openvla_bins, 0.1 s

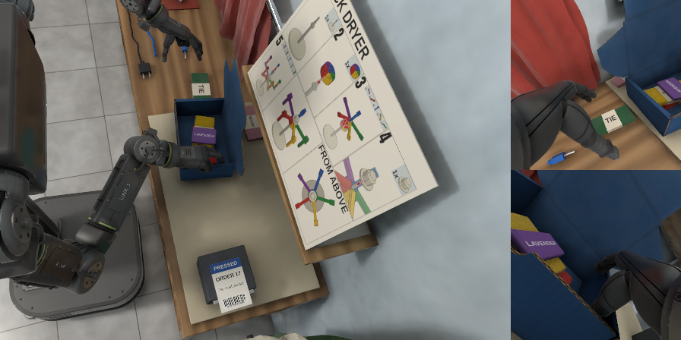R -135 -13 1077, 25 43 87, 94 -31 -12, 70, tips 14 -2 105, 20 81 105, 6 80 105, -8 34 55, -18 33 50. L -209 -320 1123, -4 71 70, -97 13 -20, 81, tips 12 10 103, 20 -89 104, 5 -89 105, -8 -34 55, -18 -32 50. Base. Camera 1056, 18 -40 -90

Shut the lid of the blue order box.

129 137 124 128 127 127 222 128 128 128 128 128 128 128 128 128 128 128 128 128 128 128 128 128 128 128 128 128 255 128 128 128 128 128 128 128 128 128 128 128 128 128 128 128 128 128 128
